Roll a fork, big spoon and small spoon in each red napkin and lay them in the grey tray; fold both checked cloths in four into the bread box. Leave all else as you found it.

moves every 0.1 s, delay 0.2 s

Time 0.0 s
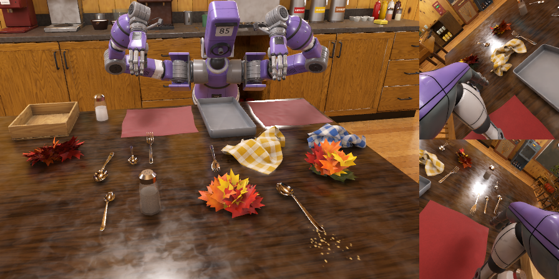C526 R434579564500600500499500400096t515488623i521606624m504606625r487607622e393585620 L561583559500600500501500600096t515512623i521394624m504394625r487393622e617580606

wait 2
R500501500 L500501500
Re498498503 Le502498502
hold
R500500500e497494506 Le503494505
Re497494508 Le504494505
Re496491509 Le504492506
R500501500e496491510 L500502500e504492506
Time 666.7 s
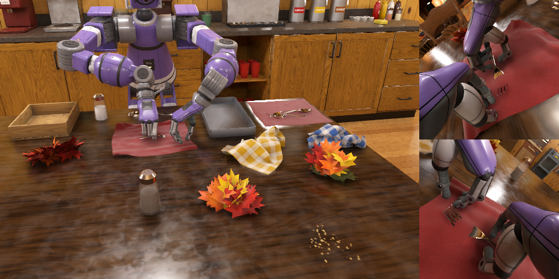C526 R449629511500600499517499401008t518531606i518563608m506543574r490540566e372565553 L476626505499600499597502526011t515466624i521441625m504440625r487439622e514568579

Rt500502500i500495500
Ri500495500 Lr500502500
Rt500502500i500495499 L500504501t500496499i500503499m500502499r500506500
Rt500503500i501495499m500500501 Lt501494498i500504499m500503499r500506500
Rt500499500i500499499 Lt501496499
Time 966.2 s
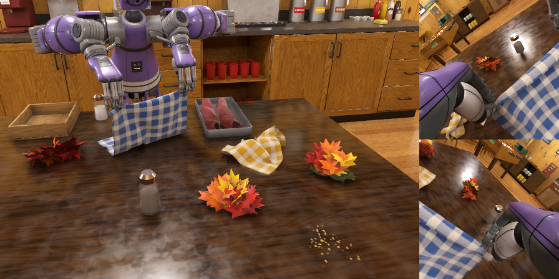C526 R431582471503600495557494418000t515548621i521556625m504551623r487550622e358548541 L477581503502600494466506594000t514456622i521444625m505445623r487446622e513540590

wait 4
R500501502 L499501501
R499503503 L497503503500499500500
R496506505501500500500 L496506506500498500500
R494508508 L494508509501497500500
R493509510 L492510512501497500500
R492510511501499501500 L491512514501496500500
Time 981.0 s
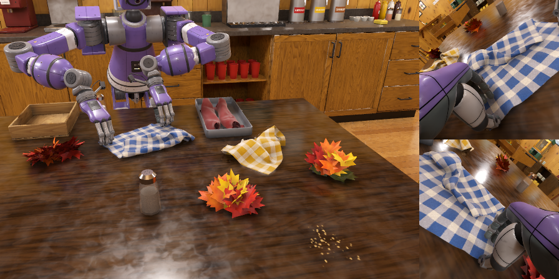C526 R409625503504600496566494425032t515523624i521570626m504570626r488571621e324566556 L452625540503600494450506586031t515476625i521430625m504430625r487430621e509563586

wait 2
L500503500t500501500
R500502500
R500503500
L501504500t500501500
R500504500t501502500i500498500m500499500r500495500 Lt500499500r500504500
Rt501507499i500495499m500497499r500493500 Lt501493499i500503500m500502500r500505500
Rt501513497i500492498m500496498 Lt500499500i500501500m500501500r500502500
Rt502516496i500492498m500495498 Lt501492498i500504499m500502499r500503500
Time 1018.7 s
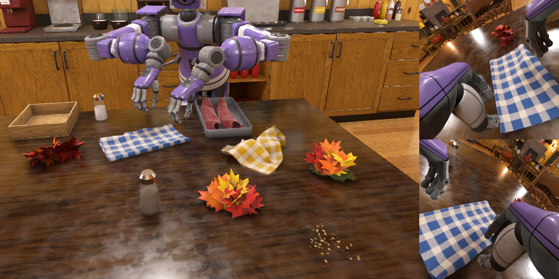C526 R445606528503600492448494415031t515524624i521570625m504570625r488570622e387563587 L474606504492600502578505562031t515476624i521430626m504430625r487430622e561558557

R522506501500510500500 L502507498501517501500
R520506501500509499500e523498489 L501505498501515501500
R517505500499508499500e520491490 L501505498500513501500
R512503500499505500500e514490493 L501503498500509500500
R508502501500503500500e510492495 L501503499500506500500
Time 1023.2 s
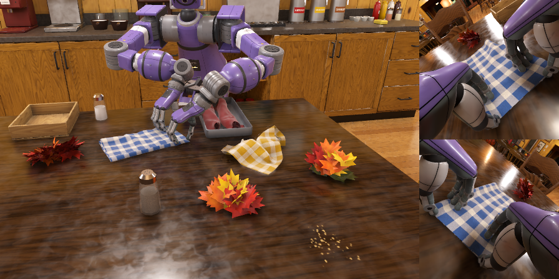C526 R460625528501600491432494427030t515524624i521569625m504570625r488570622e407570578 L474625505492600505595506530030t515476625i521431626m504430625r487430622e556570556

Rt501510497i500494498m500496499r500497500 Lr500502500
Rt500501500i500499500m500498500r500498500 Lt500497500m500501500r500502500
R500503501t499494503i500502502m500499501r500498500 Lt499501500
Rt499493503i500503502m500500501 L501504500t499503501i500499501r500502500
R500504500t499494502i500502501m500499501r500498500
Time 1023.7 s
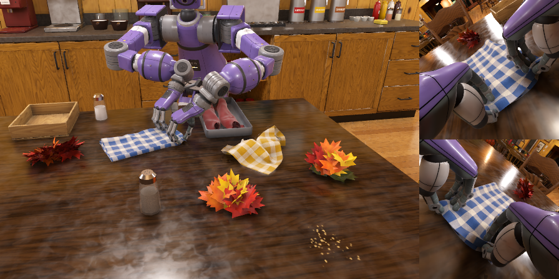C526 R460626528501600490432494427008t516540620i521561623m504565624r488563622e407570578 L474626505492600505595507530017t516466623i521436624m504432625r487436622e556570556

Rr500497500 L501505500t499503501
Rt499495501
Rt500495502m500500501r500501500 Lt499504501i500499500r500499500
R501504501t499493502i500501501r500505500 Lm500501501r500497500
Rt499492502 Lt499502501i500501500m500499501r500501500
Rt499492502 Lt500497499i500504499m500501500
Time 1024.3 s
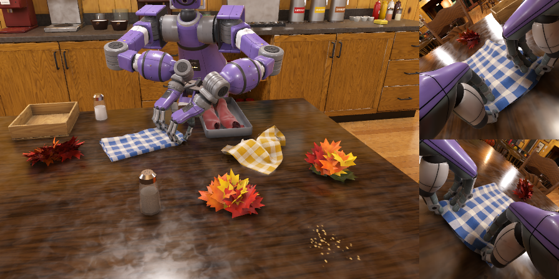C526 R460626528501600490432493427014t516535622i521563625m504565624r488560622e407570578 L474626505491600505595507530018t516467623i521436625m504432624r487438622e556571556

Rt499491502m500500501 Lt500491497i500508498m500502499r500502500
Rt500495502i500498500m500498501r500499500 Lt501487496i500509497m500504499
Rt500501500i500496499m500499500r500494500 Lt501486495i499508497m500504499
R501504501t501507498i500493498m500498499 L501505501t501490497i499506498m500504500
Rt501510497i500493498m500497499r500495500 Lr500501500
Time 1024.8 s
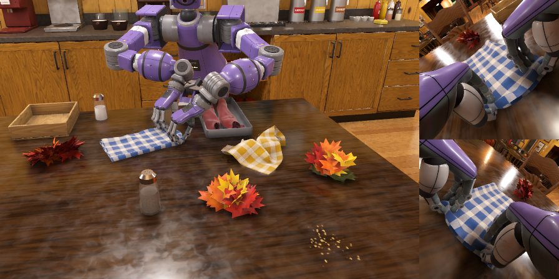C526 R460625528501600490432493427017t515532624i521564626m504564625r488565622e407570578 L474626505491600505595507530008t516460621i521442624m504434624r487439622e556571556

R500504500t501507498i500496499
Rm500499500 L502506500t501495498r500501500
Rt499499501i500499500r500499500 Lt500497499i500505499r500501500
R500504501t499498501i500501500 Lt500499500i500504499
Rt499496502m500500501 Lt500500501i500502500m500501501
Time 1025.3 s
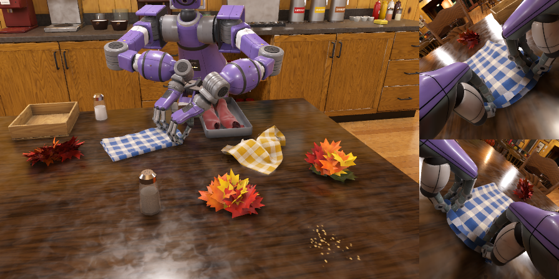C526 R460626528501600490432493427006t516539622i521558624m504563624r488558622e407570578 L474626505491599504595507530004t516458621i521442624m504435624r487441621e556571556

R500505500t499496501i500501501r500499500 Lt500502501r500501500
Rt499498501 Lt500500501m500501501
Rt500503499i500497499m500499500r500499500 L502506500t500496499i500504499m500503500r500501500
R500504501t500505499i500496499m500498500r500499500 Lt501493498i500506499m500504500
Rt501511496i499493497m500496499 Lt501488495i500509497m500505499r500501500
Rt501513495i499492497m500495499r500499500 Lt501488495m500505499
Rt501512495i499491497m500495499r500499500 L502506501t501487495i499509497m500505499r500502500
R501505501 L502505501
Rt501512495r500499500
R500504501i500491497m500496499 L502506500t502487495i500510497m500505499
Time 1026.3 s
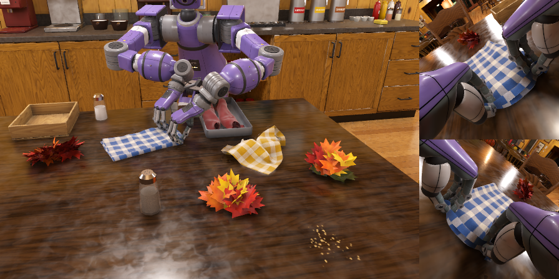C526 R460626528501599490432493427001t516542622i521557624m504560624r488556621e407570578 L474626505491599505595507530003t516458622i521443625m504438624r487443621e556571556

Rr500499500 Lr500501500
R500505501m500495499 Li500511496
Rt501513495 Lt501486494i499511496m501506499
Ri499491497
Ri499490497r500499500
L502506500r500501500
Ri499490496
Rt501514494m500495498r500499500
R500505501 Li499511496
Ri500490496
R500504501
L502505501
R500502501m500495499 L502504500t502485494
R500500501 L502501500
R500497500 L501498500
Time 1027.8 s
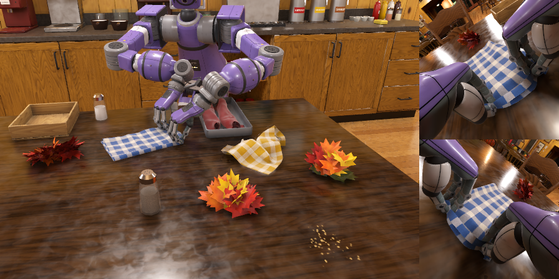C526 R460626528501600490432493427000t516542622i521556625m504559624r488554621e407570578 L474626505491600505595507530002t516458622i521443625m505439625r487446621e556571556

R499494500501500500500 L501495500500501498500i499512496m500506498
R499491499 L500492499r500501500
R498489499i499489496 L498489499
R497487498501501500500 L497487498t502484493
R496484497 L495484497i500512495m500505498
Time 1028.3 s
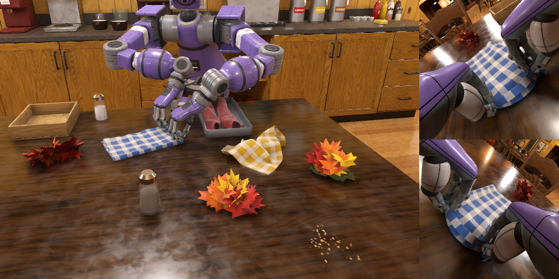C526 R460623528501600491432494427000t516542622i521556625m504558624r488554621e407569578 L474623505493600505596505529001t516458623i520443625m505440625r487446621e555569556

R494482496t501515494r500499500 L494482496
R493478496m500495498e493486500 L492479496
R492478496e493484500 L492477496
R492477495 L491476495
R492477495 L492476495
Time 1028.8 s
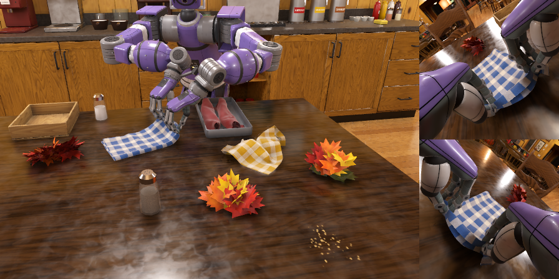C526 R457613526501600492431495428000t516542622i521556625m504558624r488553621e405564578 L471614503493600505596505529001t516458623i521444625m504441625r487447621e553566554

R492476495 L491477495
R492476495 L491477495e490486495
R491476494e493479502 L491476495
R491476494e494474502 L491475495
R491475494e494476503 L491475495
